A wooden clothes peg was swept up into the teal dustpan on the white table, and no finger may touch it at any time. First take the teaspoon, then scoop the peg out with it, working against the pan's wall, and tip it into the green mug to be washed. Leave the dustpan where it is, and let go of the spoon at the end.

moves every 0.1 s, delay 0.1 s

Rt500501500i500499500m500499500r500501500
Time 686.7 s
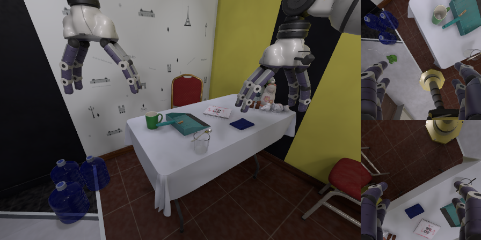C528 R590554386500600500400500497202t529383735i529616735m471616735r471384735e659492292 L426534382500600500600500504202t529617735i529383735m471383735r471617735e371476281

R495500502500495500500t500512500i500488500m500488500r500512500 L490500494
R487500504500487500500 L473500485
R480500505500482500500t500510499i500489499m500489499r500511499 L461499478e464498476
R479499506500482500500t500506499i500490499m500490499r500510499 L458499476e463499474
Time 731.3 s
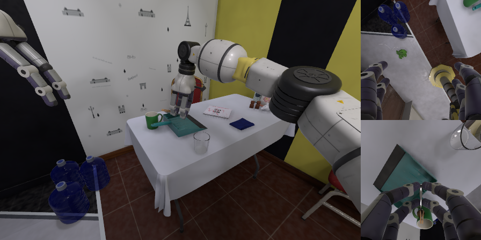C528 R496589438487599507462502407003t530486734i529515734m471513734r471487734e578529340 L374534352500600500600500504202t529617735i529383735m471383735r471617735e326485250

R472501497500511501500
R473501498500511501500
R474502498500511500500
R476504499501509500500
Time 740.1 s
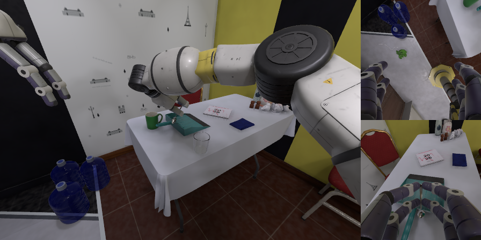C528 R497582445546564562574512434003t529486734i529515734m471513734r471487734e554510327 L374534352500600500600500504202t529617735i529383735m471383735r471617735e326486250

hold
hold
hold
hold
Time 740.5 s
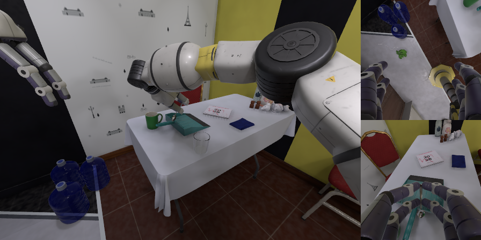C528 R497579445546564562574511433003t529486734i529515734m471513734r471487734e554509327 L374534352500600500600500504202t529617735i529383735m471383735r471617735e326486250

hold
hold
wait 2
R503493495498493501500
R506487489496485503500
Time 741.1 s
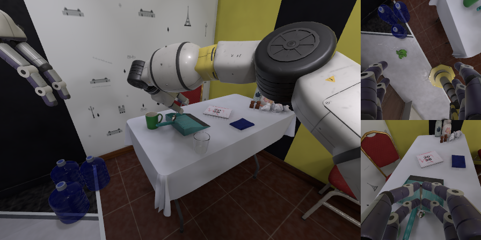C528 R496579445545564562575511435003t529486734i529515734m471513734r471487734e554509327 L374534352500600500600500504202t529617735i529383735m471383735r471617735e326486250

R509483486495482505500
R508486487493482505500
R506491488493482504500
R507493488493482503500e551491496
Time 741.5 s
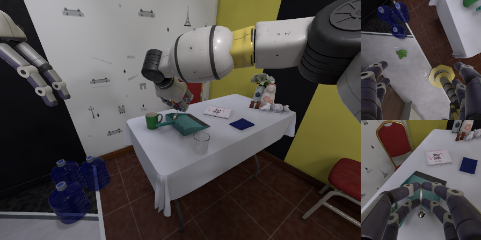C528 R498574440525570567589511456003t529486734i529515734m471513734r471487734e576499325 L374534352500600500600500504202t529617735i529383735m471383735r471617735e326486250

R508495488492483503500
R507496489492483503500
R507497489492482502500
R507498489492482502500
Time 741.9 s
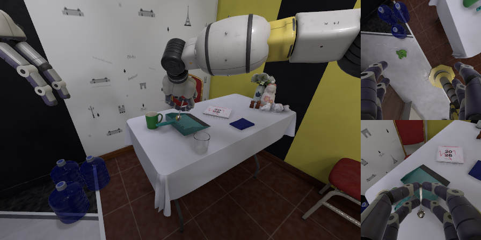C528 R500572434505576564597510480003t529486734i529515734m471513734r471487734e597496324 L374534352500600500600500504202t529617735i529383735m471383735r471617735e326486250

R507498489493482501500
R507498490493482501500
R506498490493483500500
R506499490493483500500
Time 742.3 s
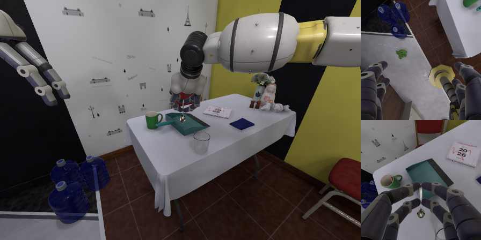C528 R502571429488582556599510506003t529486734i529515734m471513734r471487734e613500324 L374534352500600500600500504202t529617735i529383735m471383735r471617735e326486250

R505500490493482499500
R506500490493482499500e516511502
R506499490493482498500e513512503
R505498490494483498500e509513505
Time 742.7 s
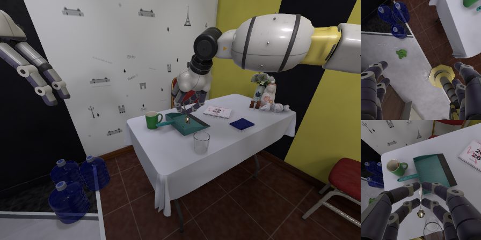C528 R504571423477587543594509532003t529486734i529515734m471513734r471487734e622506325 L374534352500600500600500504202t529617735i529383735m471383735r471617735e326486250

R505500490494483497500e505513505
R505501490494482497500e501512506
R505501490494482496500
R504500490494483496500
